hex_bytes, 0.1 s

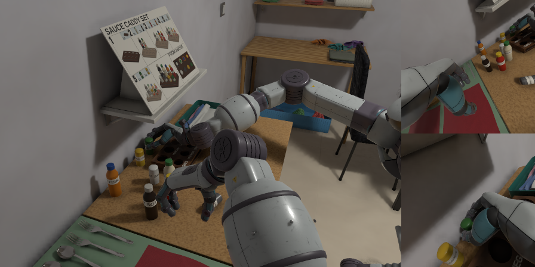R -217 712 1054, -87 46 -18, -20 0 98, 30, tips 22 33 153, 30 82 154, 6 84 154. L -27 556 522, 0 100 0, 94 0 -35, 61, tips 21 -17 153, 30 -99 155, 6 -99 155. Base. Camera 768, 0 53 85, 100 0 0

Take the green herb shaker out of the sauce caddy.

800800800800800800E068008008008008008008008008008008008008008008007BC800800800800800800800800800800800800
